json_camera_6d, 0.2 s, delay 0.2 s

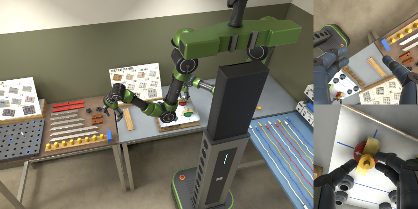R 218 -55 1977, 1 73 68, 64 52 -57, 34, tips 0 -26 145, 12 26 146, -12 25 147. L -267 74 1462, 2 74 68, -88 -30 35, 64, tips 0 41 145, 12 -40 146, -12 -40 146. Base. Camera 1423, -2 -73 -68
{"right": {"position": [0.218, -0.055, 1.977], "rotation": [0.770, -0.440, 0.462, 0.638, 0.516, -0.571], "gripper": 0.034, "thumb": [0.000, -0.026, 0.145], "index": [0.012, 0.026, 0.146], "middle": [-0.012, 0.025, 0.147]}, "left": {"position": [-0.267, 0.074, 1.462], "rotation": [-0.466, 0.606, -0.645, -0.885, -0.304, 0.354], "gripper": 0.064, "thumb": [0.000, 0.041, 0.145], "index": [0.012, -0.040, 0.146], "middle": [-0.012, -0.040, 0.146]}, "base": [0.000, 0.000, 0.000]}

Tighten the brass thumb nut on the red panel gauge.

{"right": {"position": [0.217, -0.054, 1.978], "rotation": [0.913, -0.286, 0.291, 0.408, 0.615, -0.675], "gripper": 0.021, "thumb": [0.000, -0.019, 0.145], "index": [0.012, 0.019, 0.146], "middle": [-0.012, 0.019, 0.147]}, "left": {"position": [-0.267, 0.074, 1.462], "rotation": [-0.466, 0.606, -0.644, -0.885, -0.303, 0.355], "gripper": 0.064, "thumb": [0.000, 0.041, 0.145], "index": [0.012, -0.040, 0.147], "middle": [-0.012, -0.040, 0.146]}, "base": [0.000, 0.000, 0.000]}
